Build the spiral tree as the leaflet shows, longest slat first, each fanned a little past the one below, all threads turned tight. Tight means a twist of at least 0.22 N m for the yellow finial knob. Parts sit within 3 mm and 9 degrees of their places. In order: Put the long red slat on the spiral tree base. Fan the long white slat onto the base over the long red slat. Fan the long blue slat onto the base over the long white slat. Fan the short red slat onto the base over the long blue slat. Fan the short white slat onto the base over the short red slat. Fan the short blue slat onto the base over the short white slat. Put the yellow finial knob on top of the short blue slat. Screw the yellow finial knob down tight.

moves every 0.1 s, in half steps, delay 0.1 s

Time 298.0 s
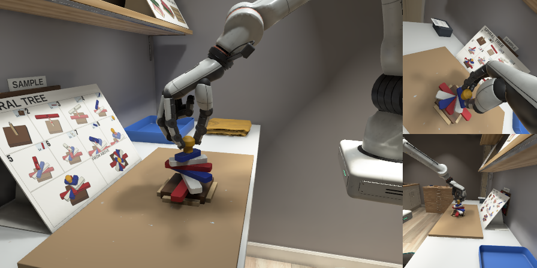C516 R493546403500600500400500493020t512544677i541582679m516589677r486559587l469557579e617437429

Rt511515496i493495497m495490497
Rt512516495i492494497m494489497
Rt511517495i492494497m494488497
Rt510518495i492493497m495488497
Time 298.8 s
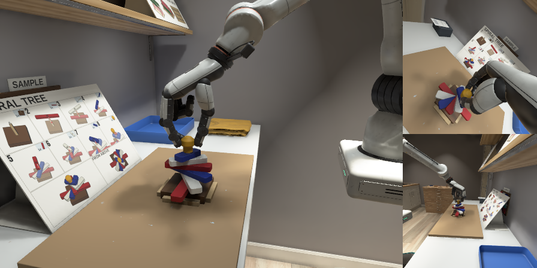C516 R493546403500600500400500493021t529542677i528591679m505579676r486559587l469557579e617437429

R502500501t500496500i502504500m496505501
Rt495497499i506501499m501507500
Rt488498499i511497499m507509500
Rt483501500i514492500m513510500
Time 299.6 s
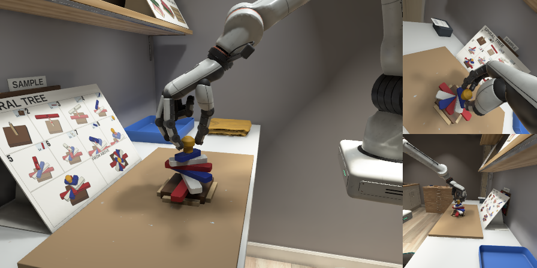C516 R493546403500600500400500493028t510540677i544584678m515594677r486559587l469557579e617437429

Rt510515497m498489497
Rt510514497i495493498
Rt511514497i495494498m496490497
Rt511515496i493494497m495490497
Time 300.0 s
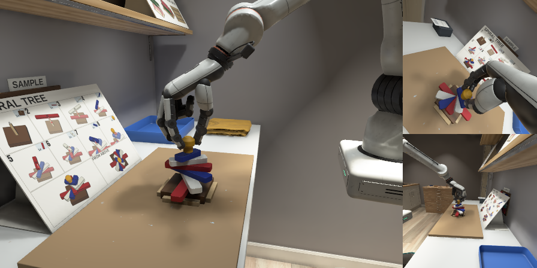C516 R493546403500600500400500493021t513544677i541583679m515589677r486559587l469557579e617437429

Rt512516496i492495497m494490497
Rt512517495i492494497m494489497
Rt511518495i492493497m495489497
Rt509519495i493492497m496489497
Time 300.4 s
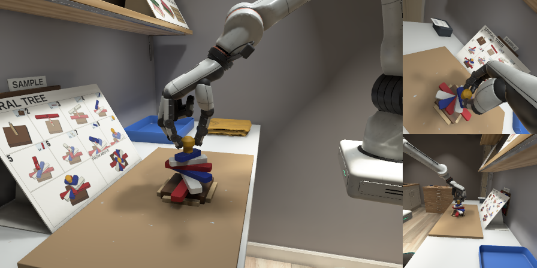C516 R493546403500600500400500493024t520542677i535588679m509585677r486559587l469557579e617437429

Rt507519495i494491497m498490498
Rt503501499i497500499m497500501
Rt502498500i500503500m496503501
Rt501496500i501504500m495505501
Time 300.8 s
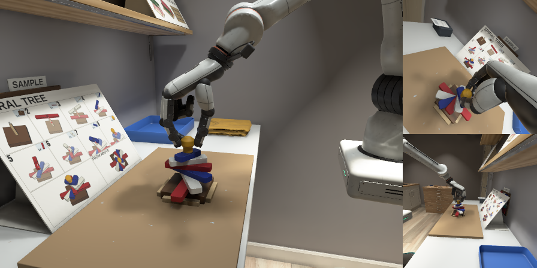C516 R493546403500600500400500493022t529542677i527591679m504579676r486559587l469557579e617437429

Rt498497500i504502500m498505500
Rt491497500i509499500m505508500
Rt484500500i513494500m511510500
Rt483502500i513491500m514509500
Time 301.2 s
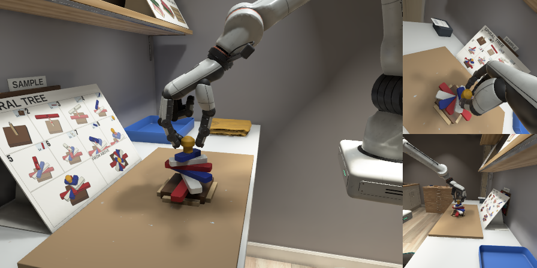C516 R493546403500600500400500493031t526538677i532594679m501586677r486559587l469557579e617437429

Rt490505499i507491499m510503499
Rt499511499i500491499m505496499
Rt505517497i494490498m501490498
Rt507518497i493490498m499489498
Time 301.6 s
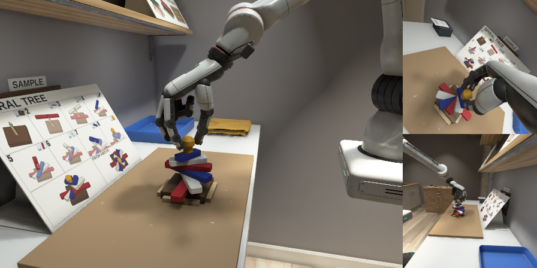C516 R493546403500600500400500493024t511542677i544583678m516593676r486559587l469557579e617437429

Rt510514497i494493498m498490497
Rt511514497i495494498m497490497
Rt512515496i494494497m495490497
Rt512516496i493495497m494490497
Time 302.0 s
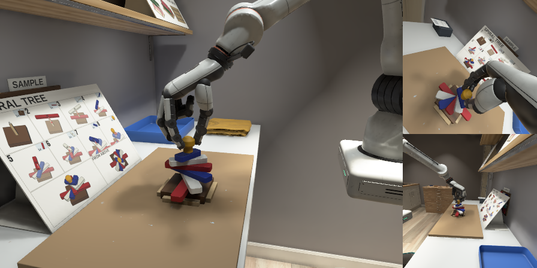C516 R493546403500600500400500493021t514543677i540583679m516589677r486559587l469557579e617437429

Rt511517495i492494497m494489497
Rt511518495i492494497m494489497
Rt510518495i492492497m495488497
Rt508519495i494491497
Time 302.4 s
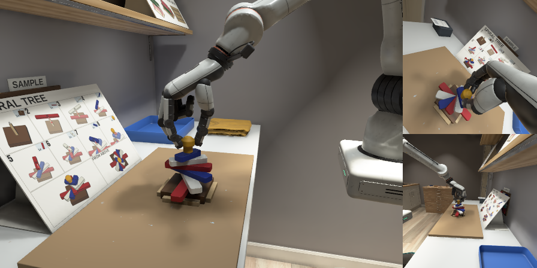C516 R493546403500600500400500493024t522542678i534589679m508584677r486559587l469557579e617437429

Rt506519495i496490497m499490498
Rt502499499i499502499m496502501
Rt501496499i500504499m495504501
Rt499496500i502504500m496506501
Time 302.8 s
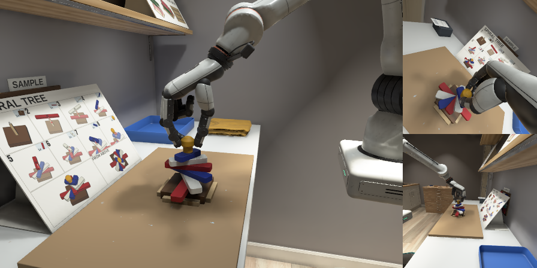C516 R493546403500600500400500493022t530542677i527591679m504578676r486559587l469557579e617437429

Rt494497500i507501500m502508500
Rt487499500i512496500m509510500
Rt483501500i514491500m513510500
Rt486503500i510491500m512506500
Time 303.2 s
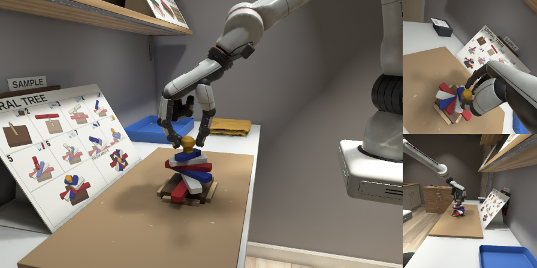C516 R493546403500600500400500493032t523538677i535593678m504589677r486559587l469557579e617437429

Rt495508499i503491499m507499499
Rt503515498i496490498m502492498
Rt507519497i493489498m499489498
Rt510515498i494493499m498489498
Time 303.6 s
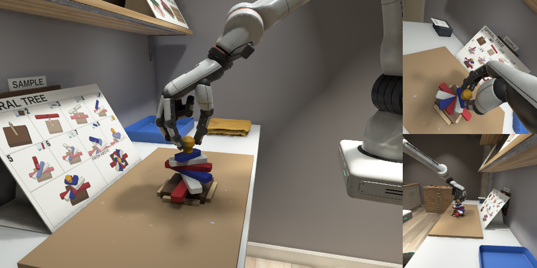C516 R493546403500600500400500493022t512544677i543582678m516591676r486559587l469557579e617437429

Rt510514497i494494498
Rt511514496i494494497m496490496
R504500501t511515496i493495497m495490497
Rt512516496i492494497m494489497
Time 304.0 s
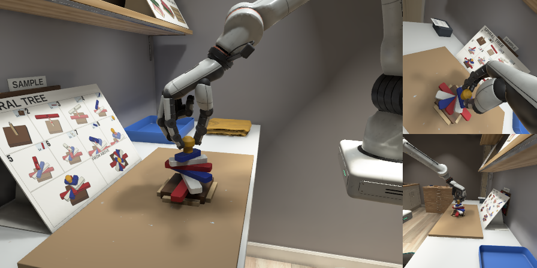C516 R493546403500600500400500493022t515543677i540584679m515588677r486559587l469557579e617437429

Rt511517495i492494497m494489497
Rt511518495i492493497m495488497
Ri493492497m496489497
Rt507519495i495491497m498490497
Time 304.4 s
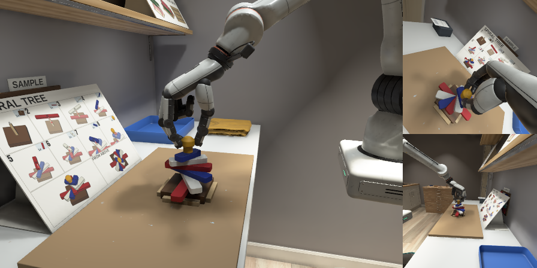C516 R493546403500600500400500493023t524542677i532590679m507583677r486559587l469557579e617437429

Rt502500499i498500499m497500500
Rt501497500i500503500m495503501
Rt501496500i501504500m495504501
Rt497496500i505502500m499506501
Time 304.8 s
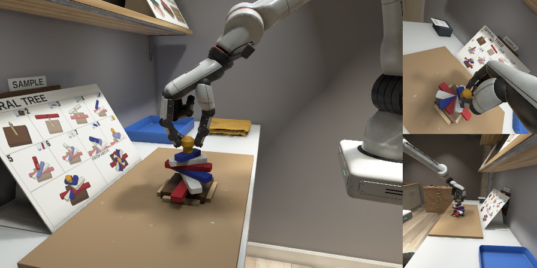C516 R493546403500600500400500493025t529541677i528592679m503581676r486559587l469557579e617437429

Rt490497500i510498500m506509500
Rt483500500i514493500m512510500
Rt484503500i512491500m513508500
Rt491506499i506491499m509502499
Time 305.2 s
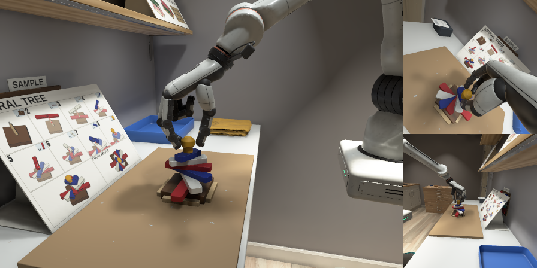C516 R493546403500600500400500493033t520537677i538592679m507590677r486559587l469557579e617437429

Rt500512498i498491498m504495498
Rt506518497i494489498m500490498
Rt510515498i494492499m498488498
Rt510514498i494493498
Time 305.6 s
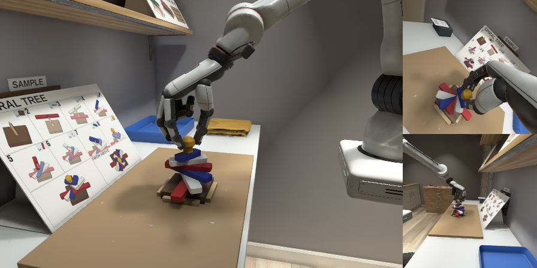C516 R493546403500600500400500493021t512545676i543582678m516590676r486559587l469557579e617437429

Rt511514497i494494497m497490497
Rt511515496i494494497m496490496
Rt511516496i493494497m495490497
Rt511516495i492494497m494489497
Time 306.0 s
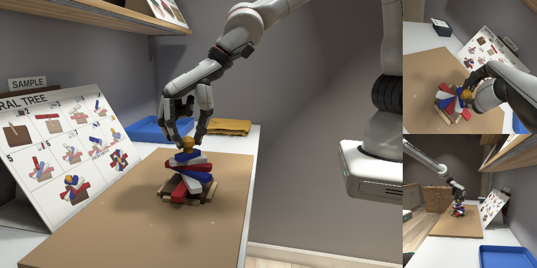C516 R493546403500600500400500493022t516543677i540585679m514588677r486559587l469557579e617437429

Rt511517495i491493497m494488497
Rt510518495i492492497m495488497
Rt508519495i494491497m497489497
Rt504501499i497500499m497499500
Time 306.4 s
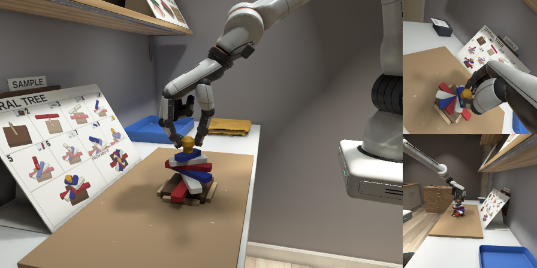C516 R493546403500600500400500493023t525542677i531590679m506582676r486559587l469557579e617437429

Rt502498500i499502500m496502501
Rt502496500i500504500m495504501
Rt499497500i503502500m497505501
Rt493497500i508499500m503508500
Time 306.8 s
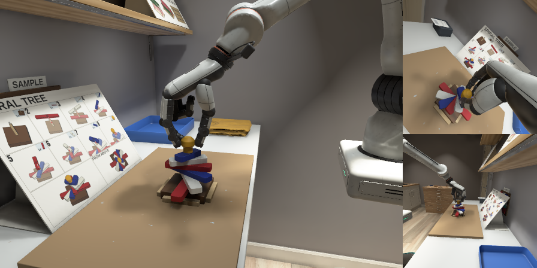C516 R493546403500600500400500493026t529540677i528593679m501582677r486559587l469557579e617437429

Rt485499500i513495500m510510500
Rt483502500i513491500m514509500
Rt488504499i509491499
Rt497510499i501491499m506497499
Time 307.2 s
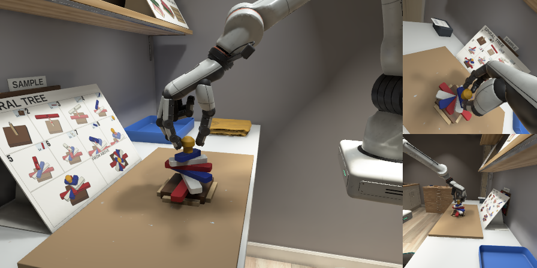C516 R493546403500600500400500493032t516538677i541589679m510593677r486559587l469557579e617437429

Rt504516498i495490498m502491498
Rt507518497i493490498m500488497
Rt510514498i494493498m498490497
Rt511514497m497490497
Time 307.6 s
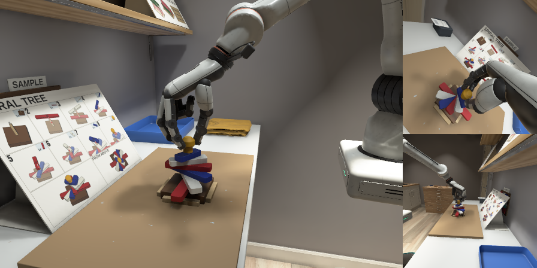C516 R493546403500600500400500493020t512545677i542582679m516590677r486559587l469557579e617437429

Rt511514496i494494497m495490497
Rt511515496i493494497m495489497
Rt511516496i492494497m494489497
Rt511517495i491494497m494488497
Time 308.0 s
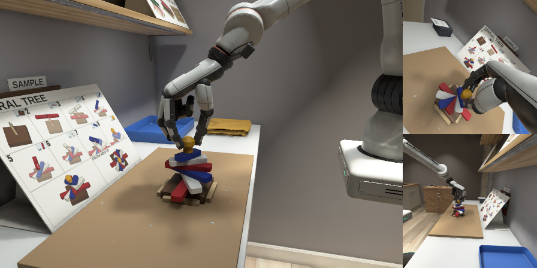C516 R493546403500600500400500493022t517543677i539585679m513588677r486559587l469557579e617437429

Rt510518495i492493497m495488497
R502500501t509518495i493492497m496488497
Ri495490497m498490497
Rt502499499i498501499m497501500
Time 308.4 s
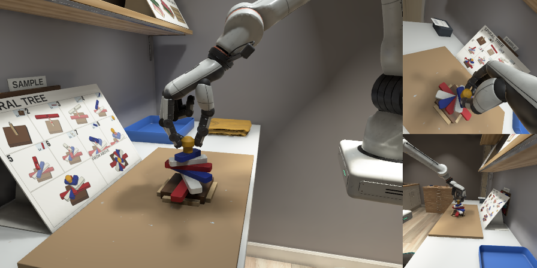C516 R493546403500600500400500493022t527542678i530591679m505581677r486559587l469557579e617437429

Rt501496499i500504499m495504500
Ri502504500m496505501
Rt496497500i506501500m500507501
Rt488498500i511496500m508509500
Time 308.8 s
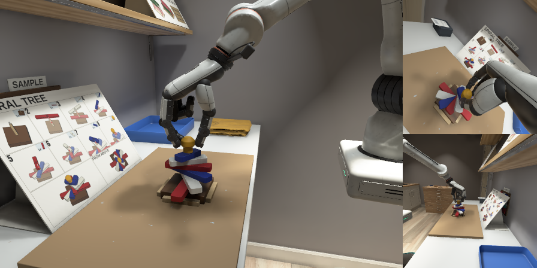C516 R493547403500600500400500493028t529539677i528594678m500582677r486559587l469557579e617437429

Rt483501500i514492500m513510500
Rt485502500i511491500m513507500
Rt493507500i504492500m508501500
Rt502513498i497491498m503493498
